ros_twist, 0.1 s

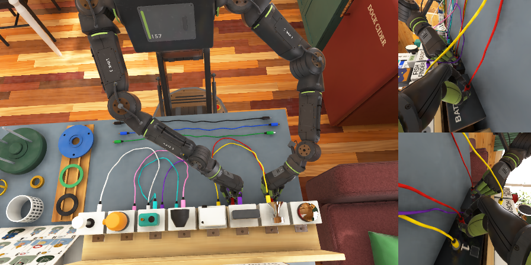R 601 181 43, 72 3 -70, -4 100 0, 1, tips 15 35 124, 16 58 125, 7 45 64, -10 43 57, -22 41 52. L 600 323 42, 69 0 -72, 1 100 1, 2, tips 14 -35 124, 16 -59 125, 7 -45 64, -10 -43 57, -21 -42 52. Base. Camera 706 96 988, -37 -2 -93, 5 100 -4

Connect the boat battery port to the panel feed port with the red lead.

right_twist: {linear: {x: 0.016, y: 0.000, z: -0.002}, angular: {x: 0.00, y: 0.00, z: 0.00}}
right_gripper: {position: 0.000}
right_thumb: {thumb_x: 0.004, thumb_y: 0.023, thumb_z: -0.011}
right_index: {index_x: 0.005, index_y: -0.021, index_z: -0.010}
right_middle: {middle_x: 0.000, middle_y: 0.000, middle_z: 0.000}
right_ring: {ring_x: 0.000, ring_y: 0.000, ring_z: 0.000}
right_little: {little_x: 0.000, little_y: 0.000, little_z: 0.000}
left_twist: {linear: {x: 0.021, y: -0.004, z: 0.005}, angular: {x: 0.00, y: 0.00, z: 0.00}}
left_gripper: {position: 0.000}
left_thumb: {thumb_x: 0.000, thumb_y: 0.000, thumb_z: 0.000}
left_index: {index_x: 0.000, index_y: 0.000, index_z: 0.000}
left_middle: {middle_x: 0.000, middle_y: 0.002, middle_z: -0.012}
left_ring: {ring_x: 0.000, ring_y: 0.002, ring_z: -0.010}
left_little: {little_x: 0.000, little_y: 0.000, little_z: 0.000}
cmd_vel: {linear: {x: 0.000, y: 0.000}, angular: {z: 0.00}}
